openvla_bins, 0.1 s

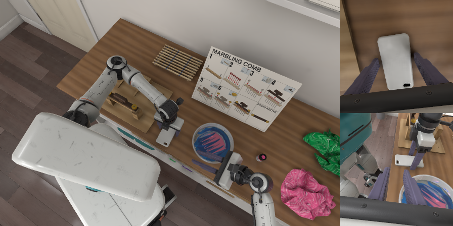R 116 184 830, -70 -16 70, 52 -79 33, 34. L -5 87 1029, 0 40 92, 89 42 -18, 85. Base. Camera 993, 0 -39 -92

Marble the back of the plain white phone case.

128 128 128 128 128 128 67 128 128 128 128 128 128 163 128 128 128
